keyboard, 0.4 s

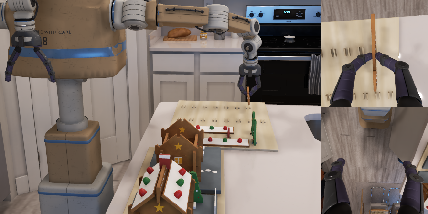R -411 314 1307, 0 100 0, 99 0 -13, 126, tips 0 -74 146, 0 74 147. L 374 519 1808, 5 95 30, 99 0 -16, 2, tips 0 9 146, 0 -10 146. Base. Camera 604, -1 30 95, 100 2 0

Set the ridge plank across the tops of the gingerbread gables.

R> s1 L> a38 r43 s74 e21 x2
